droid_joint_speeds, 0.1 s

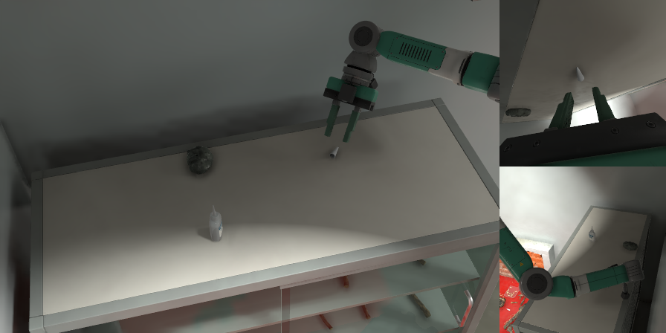R joints 120 45 -80 73 87 -92 81, 209 -399 56, 44 52 -73, -76 65 0, 34. Torso joints 364. Base. Camera 587 586 1100, -11 -66 -74, -98 21 -4

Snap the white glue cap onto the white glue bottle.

[-0.03, -0.08, -0.02, -0.09, -0.05, 0.07, -0.08, 0.76, 0.000, 0.000, 0.000, 0.00]
